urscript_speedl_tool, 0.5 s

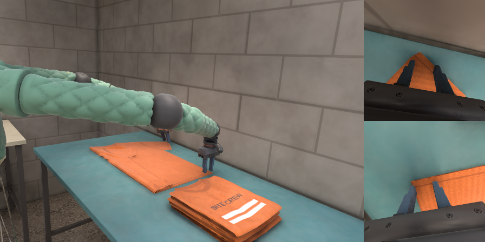R 161 520 1225, 0 100 0, -75 0 -66, 36. L -75 517 1680, 26 94 23, 66 0 -75, 41. Base. Camera 1343, 1 22 98, 100 -6 0

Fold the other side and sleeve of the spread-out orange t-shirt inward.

speedl(in_tool([0.000, 0.003, 0.021, 0.00, 0.00, 0.00]), a=5) # right
rq_move(171) # right
speedl(in_tool([-0.005, -0.002, 0.016, 0.00, 0.00, 0.00]), a=5) # left
rq_move(160) # left
set_base([0.000, 0.000, 0.000])
